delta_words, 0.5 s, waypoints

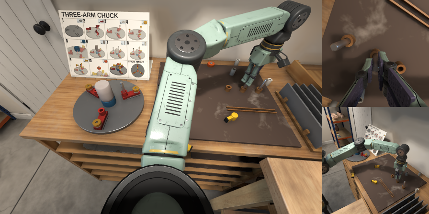R 389 398 479, 0 100 0, -91 0 -42, 9. Camera 1337, 0 78 63, 100 0 0

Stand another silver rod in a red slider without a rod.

R left 49 up 60 near 12 close 9
